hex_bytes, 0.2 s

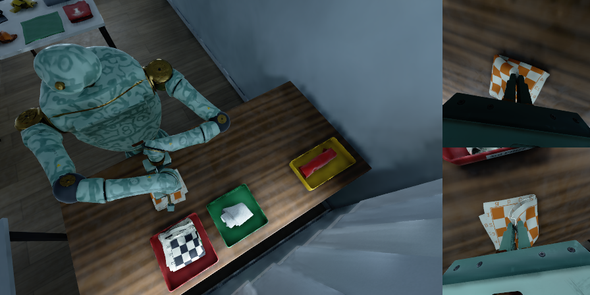R -251 910 190, -25 97 -2, -85 -23 -48, 8. L -300 912 292, -18 97 -14, 84 23 49, 5. Base. Camera 1005, 0 91 42, 100 0 0

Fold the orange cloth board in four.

80173386E7C57F77E9F0F8008C785D83B8047FEF63800800800
